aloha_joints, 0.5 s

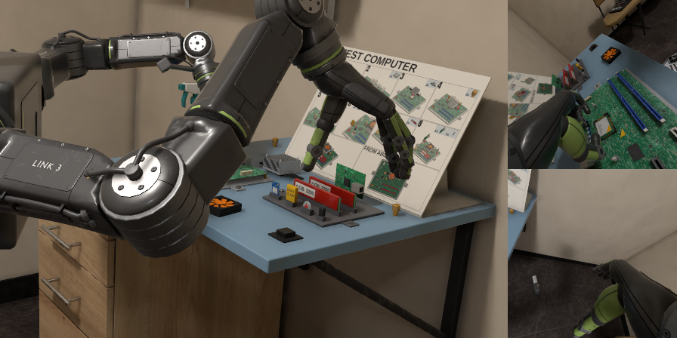R joints 91 43 -51 94 -115 104 -141, 538 -241 994, 0 0 -100, 100 0 0, 96, tips 15 -12 123, 21 106 124, 4 106 125, -13 107 122, -28 104 102. L joints 98 84 -90 93 119 -74 -54, 428 413 833, 2 3 -100, -50 87 1, 24, tips 16 -20 106, 16 -75 108, 6 -44 74, -10 -40 66, -22 -39 59. Torso joints 224. Base. Camera 271 -1140 1253, 15 95 -28, 99 -13 7
[1.702, 1.461, -1.563, 1.621, 2.072, -1.287, -0.936, 0.25, 0.016, -0.020, 0.106, 0.016, -0.075, 0.108, 0.006, -0.044, 0.074, -0.010, -0.040, 0.066, -0.022, -0.039, 0.059, 1.590, 0.746, -0.882, 1.639, -2.011, 1.811, -2.459, 1.00, 0.015, -0.012, 0.123, 0.021, 0.106, 0.124, 0.004, 0.106, 0.125, -0.013, 0.107, 0.122, -0.028, 0.104, 0.102, 0.224, 0.000, 0.000, 0.000]

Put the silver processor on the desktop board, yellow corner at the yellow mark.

[1.677, 1.464, -1.649, 1.605, 2.117, -1.220, -0.997, 0.24, 0.016, -0.021, 0.106, 0.016, -0.074, 0.108, 0.006, -0.044, 0.075, -0.010, -0.041, 0.066, -0.021, -0.039, 0.059, 1.584, 0.749, -0.883, 1.645, -2.013, 1.807, -2.457, 1.00, 0.015, -0.012, 0.123, 0.021, 0.106, 0.124, 0.004, 0.106, 0.125, -0.013, 0.107, 0.122, -0.028, 0.104, 0.102, 0.227, 0.000, 0.000, 0.000]
